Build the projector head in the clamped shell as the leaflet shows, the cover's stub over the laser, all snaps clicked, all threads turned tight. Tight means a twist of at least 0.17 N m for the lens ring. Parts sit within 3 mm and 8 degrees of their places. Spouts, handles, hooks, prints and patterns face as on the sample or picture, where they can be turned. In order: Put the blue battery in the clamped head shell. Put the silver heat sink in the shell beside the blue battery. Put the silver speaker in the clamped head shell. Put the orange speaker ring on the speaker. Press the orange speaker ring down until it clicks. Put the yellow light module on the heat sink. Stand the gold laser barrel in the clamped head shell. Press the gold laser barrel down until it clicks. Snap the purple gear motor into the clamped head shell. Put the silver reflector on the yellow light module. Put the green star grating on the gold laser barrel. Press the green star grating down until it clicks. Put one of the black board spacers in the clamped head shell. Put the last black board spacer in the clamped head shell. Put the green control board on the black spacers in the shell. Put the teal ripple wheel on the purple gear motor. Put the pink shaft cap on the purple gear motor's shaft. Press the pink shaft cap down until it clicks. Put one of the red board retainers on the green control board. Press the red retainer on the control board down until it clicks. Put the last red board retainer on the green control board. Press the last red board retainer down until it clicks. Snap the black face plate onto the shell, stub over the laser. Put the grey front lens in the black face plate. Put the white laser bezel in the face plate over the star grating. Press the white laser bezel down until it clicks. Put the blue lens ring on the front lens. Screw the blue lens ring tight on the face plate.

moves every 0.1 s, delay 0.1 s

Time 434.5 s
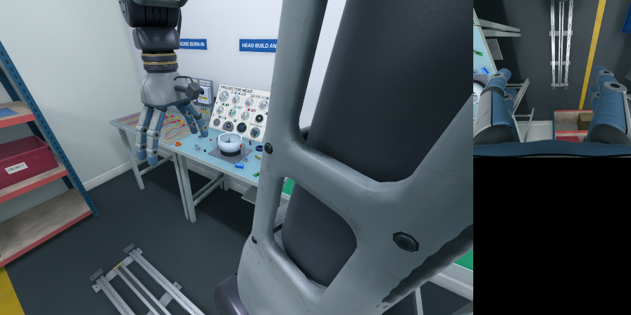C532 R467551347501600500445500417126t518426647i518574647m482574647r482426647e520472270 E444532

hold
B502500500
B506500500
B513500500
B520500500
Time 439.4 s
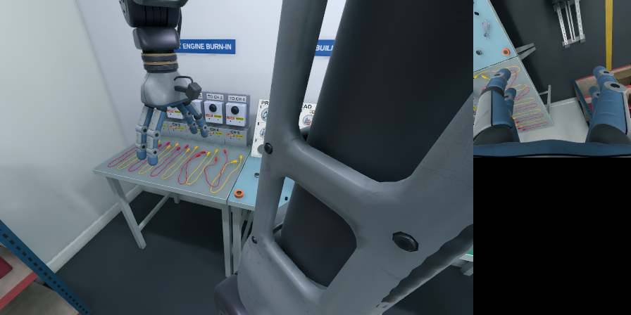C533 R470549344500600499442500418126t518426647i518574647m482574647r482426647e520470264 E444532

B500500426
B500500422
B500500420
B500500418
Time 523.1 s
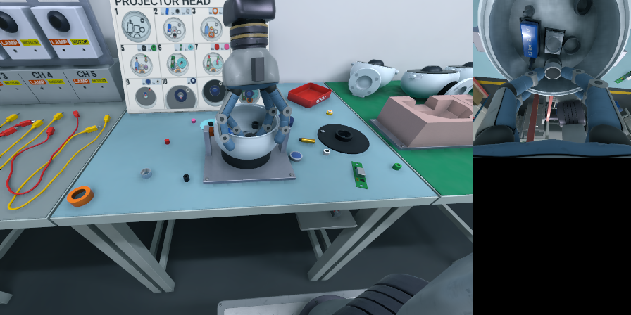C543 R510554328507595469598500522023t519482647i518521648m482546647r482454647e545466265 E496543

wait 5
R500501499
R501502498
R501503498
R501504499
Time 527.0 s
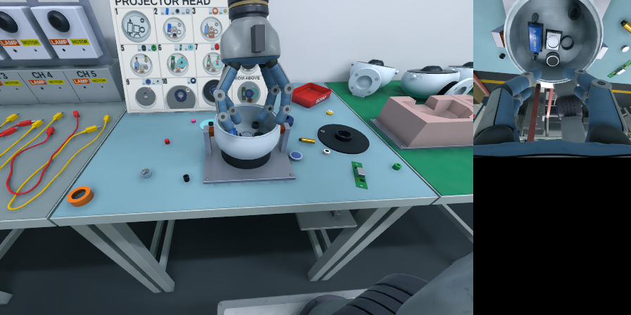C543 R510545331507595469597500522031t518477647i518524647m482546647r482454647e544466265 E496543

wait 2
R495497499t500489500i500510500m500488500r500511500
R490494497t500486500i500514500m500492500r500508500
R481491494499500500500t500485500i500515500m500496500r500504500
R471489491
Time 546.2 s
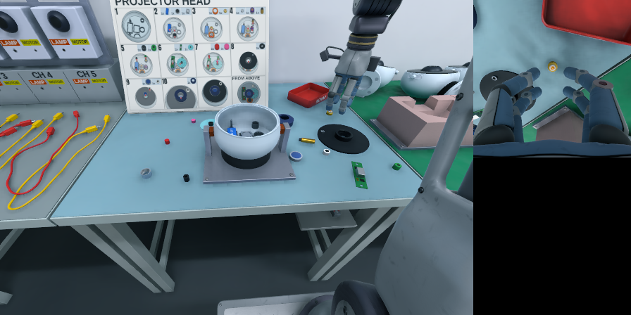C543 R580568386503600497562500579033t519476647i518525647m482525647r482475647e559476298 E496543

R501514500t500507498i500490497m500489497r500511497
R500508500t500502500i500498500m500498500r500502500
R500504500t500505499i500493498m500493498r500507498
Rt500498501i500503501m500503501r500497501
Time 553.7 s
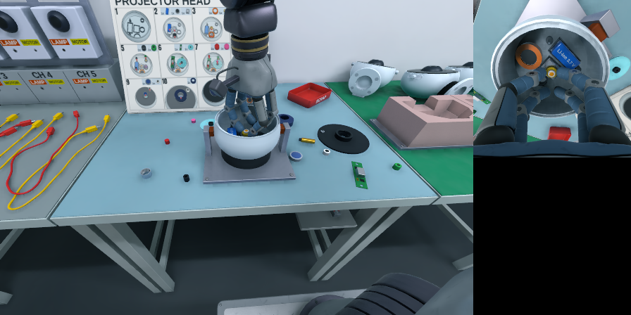C543 R511558344507599507425501566015t519484647i518515646m482511645r482489646e547466258 E496543

hold
Rt500501500i500498499
Rt500501500i500499500
Rt500499500i500501500m500501500r500499500
Ri500501500
Rt500498500i500501500m500502500r500498500
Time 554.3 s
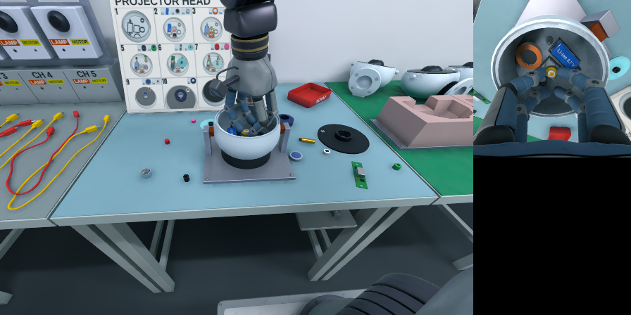C543 R511558344507599507425501566017t519483647i518516647m482511645r482489646e547466258 E496543

Ri500502500m500502500r500498500
Rt500498500m500502500r500498500
R501500500m500503500r500497500
R501496500t500500499m500504501r500496501
R500491500t500501500m500504501r500496501
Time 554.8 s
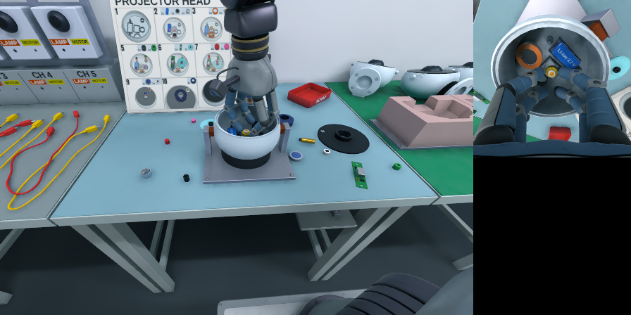C543 R511558344507599507425501566021t519481647i518518647m482514645r482486646e547466258 E496543

R500484500m500503501
R500479500r500498500
R500478500
R500481500m500501500
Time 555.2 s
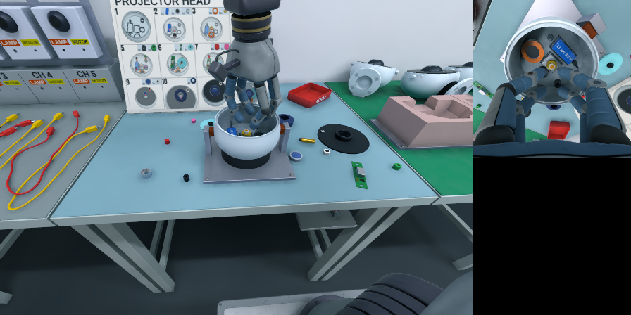C543 R511551344507599507425500566020t519482647i518518647m482517646r482482647e548466257 E496543

R500488500
R500495500
hold
hold
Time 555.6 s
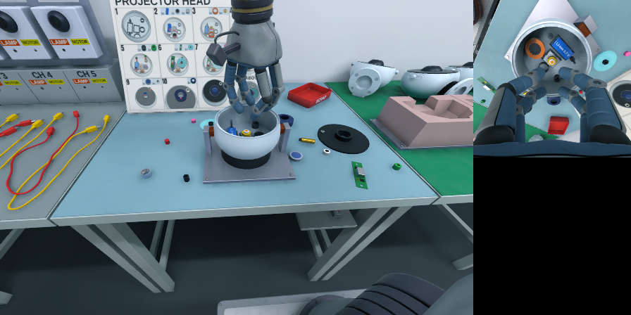C543 R511546344507599507425500566020t519482647i518518647m482518646r482482646e549466256 E496543

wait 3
R503499501500497500500t500497500i500503500m500503500r500497500
R507498503500492500500t500493500i500507500m500507500r500493500
R513497506500486500500t500491500i500509500m500509500r500492500
R519496508500479500500
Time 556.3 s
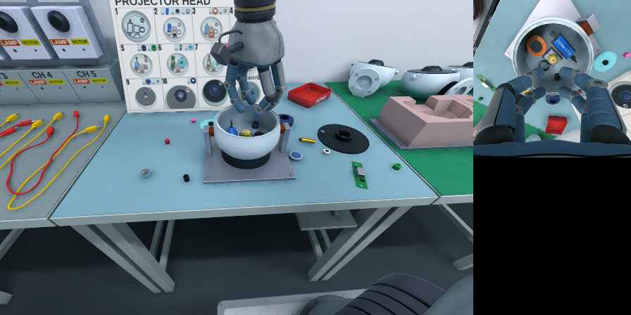C543 R512546345507599508421501562025t519479647i518520647m482520646r482480646e549465255 E496543

R526493511500471500500r500496500
R532492513500466500500i500501500m500501500
R535491514500462500500
R534492513500460499500
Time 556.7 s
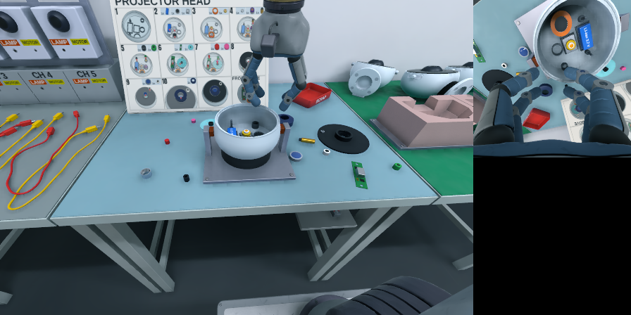C543 R525543350502600509402500519038t519473647i518527647m482527646r482473647e550465254 E496543

R530497511500459499500
R525502509500459499500
R520509506500461499500
R517516504500462499500
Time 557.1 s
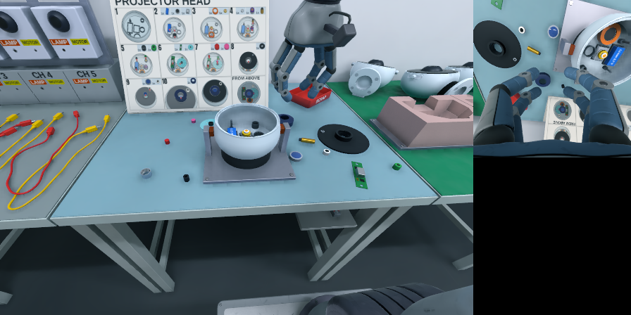C543 R536542355497600509406500466038t519473647i518527647m482527646r482473647e549465255 E496543

R513525502499461499500
R508532500499461499500
R503534498500465500500
R501532497500470500500
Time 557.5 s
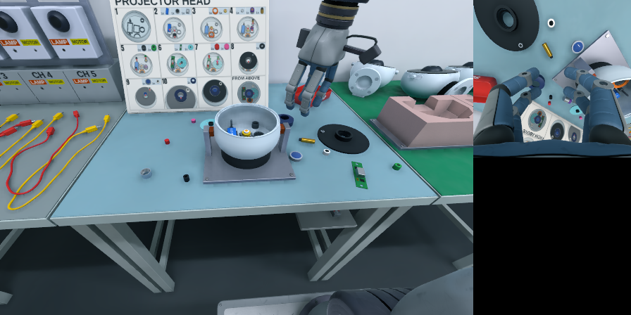C543 R542552355493600504440499420038t519473647i518527647m482527646r482473647e549466260 E496543

R500525497500477500500
R500517498500484500500
R500509499501491500500
hold
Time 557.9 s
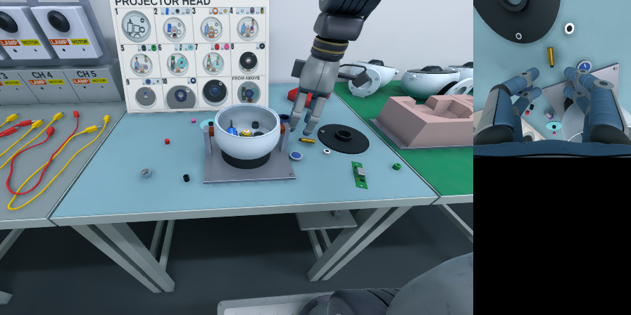C543 R542563354492600501472499404038t519473647i518527647m482527646r482473647e549466264 E496543

hold
hold
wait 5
R500504500t500504500i500496500m500497500r500503500
R500508500500499500500t500506500i500495500m500495500r500505500
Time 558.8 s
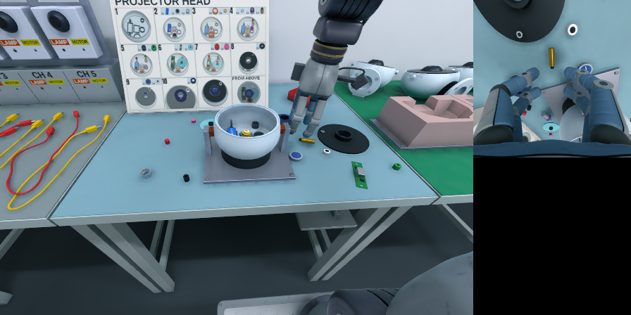C543 R542564354492600502475500403038t519473647i518527647m482527646r482473647e549466264 E496543

R500513500t500506500i500495500
R500515500t500506500i500495500m500495500r500505500
R500516500t500505500i500495500m500495500r500505500
R500514500i500496500r500505500
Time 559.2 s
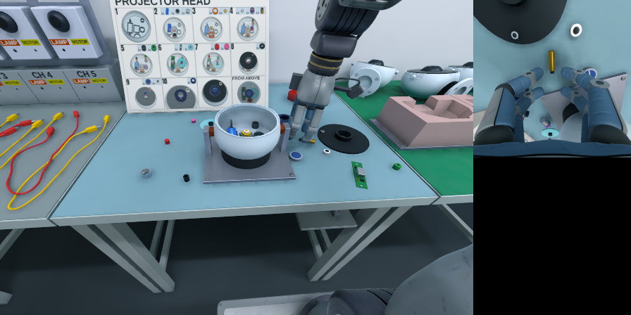C543 R542570354491600502476500403023t519481647i518520647m482521646r482479647e549466267 E496543

R500509500t500507497i500491497m500492497r500509497
Rt499500500i500499500m500498500r500502500
Rt500499500
hold
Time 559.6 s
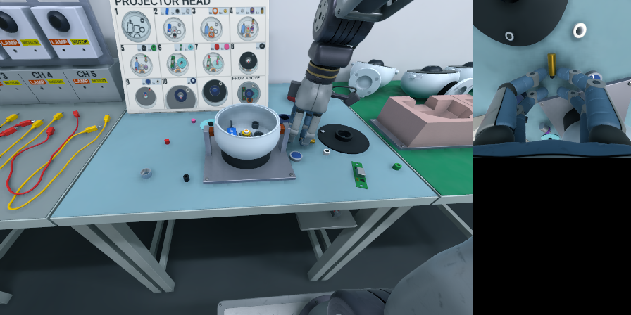C543 R542573354492600502476500403015t518485646i518516646m482517646r482484646e549466268 E496543

R500501500t500497501
hold
Rt500500501i500500501m500499500r500501500
Rt500504501i500497501m500496500r500505500
R500501500499499500500
Rt500505500i500495500m500496500r500505500
R499502499500500500500t500506499i500495500m500495500r500504500
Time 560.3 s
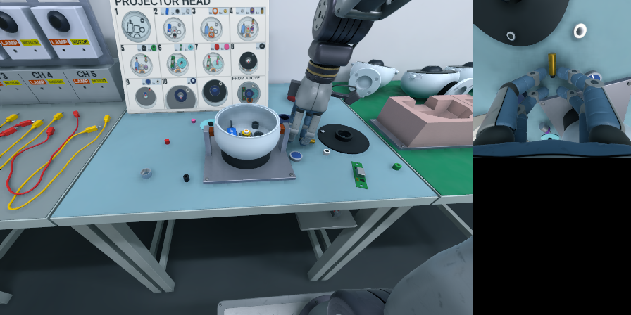C543 R542572354492600501477499403013t518485647i518514647m482514646r482487646e549466268 E496543

Rt500503499i500498500m500499500r500501500
Rt500504499i500496499m500497499r500503499
Rt500504499i500495499m500497499r500503499
R500501500i500496498
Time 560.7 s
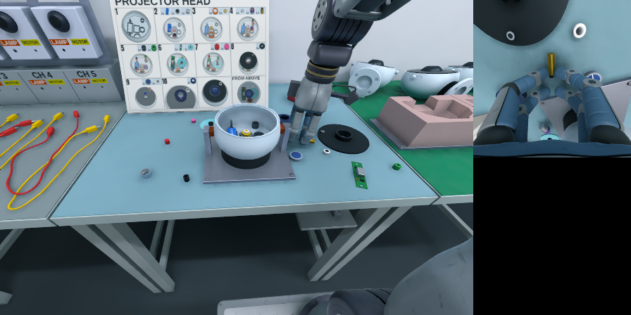C543 R542572354492600502476500403008t519487647i518512647m482511646r482490646e549466268 E496543

hold
R500496500
R500490499
R501482499
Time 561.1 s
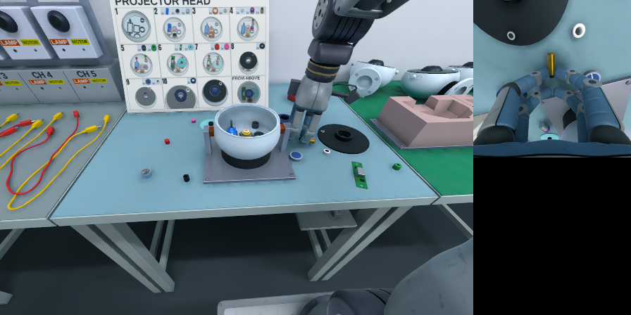C543 R542570354492600502476500403007t519488647i518512646m482509645r482492646e549466267 E496543

R502478498500502500500
R503481499500508500500
R504484500499515500500
R506480499499523499500
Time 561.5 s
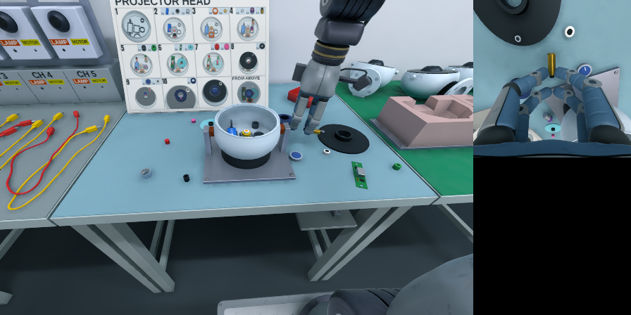C543 R543562353492600502465499406007t519488647i518512646m482509645r482492646e549466263 E496543

R508474498499529498500
R509468497499534498500
R507467496499538499500
R500471495498539499500
